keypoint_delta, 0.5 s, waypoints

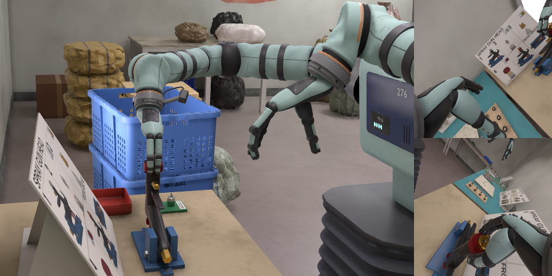R -95 374 1124, 0 100 0, 9 0 -100, 45, tips 13 11 105, 20 68 106, 5 67 105. L 125 239 813, 0 100 0, 96 0 27, 81, tips 13 10 103, 18 -89 104, 3 -90 105. Base. Camera 1350, 1 27 96, 100 -4 0

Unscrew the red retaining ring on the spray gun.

R500500500502500480499499520t501517497i500487498m500490498 L501500500499500500499499500 B500500500
